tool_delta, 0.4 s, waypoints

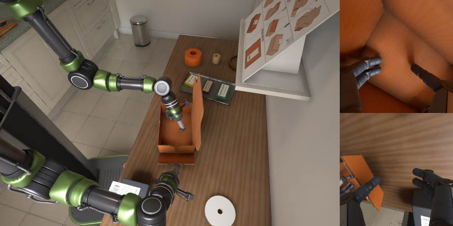R -17 726 214, 12 94 32, -33 34 -88, 67, tips 0 -43 142, 12 42 143, -12 42 143. L 5 800 533, 10 99 7, 49 1 -87, 59, tips 0 39 137, 12 -37 139, -12 -39 138. Base. Camera 812, -3 80 60, 100 4 0

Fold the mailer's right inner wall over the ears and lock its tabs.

R482451530514500499497t500502498i500498498m500498498 L498499509500500500499t500502501i500500500m500504502 B500500500
